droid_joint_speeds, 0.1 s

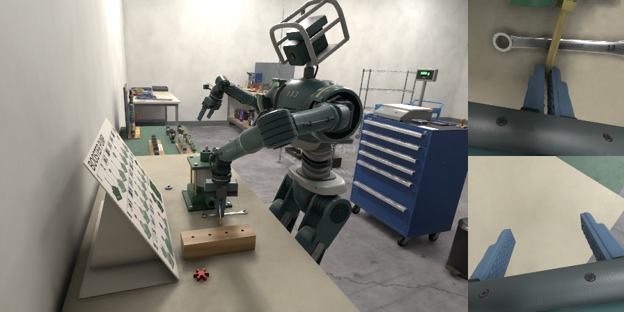R joints 135 113 -113 131 -118 101 -123, 317 -516 254, 35 -35 -87, -71 -71 0, 79. L joints 91 31 -120 109 80 -62 -21, 390 119 27, 0 0 -100, -98 18 0, 6. Torso joints 431. Base. Camera 638 1021 523, -29 -91 -29, -95 29 4

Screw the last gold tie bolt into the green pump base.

[0.00, 0.00, 0.00, 0.00, 0.00, 0.00, 0.00, 0.28, 0.20, 0.34, 0.03, 0.06, 0.19, -0.08, -0.71, 1.00, 0.000, 0.000, 0.000, 0.00]
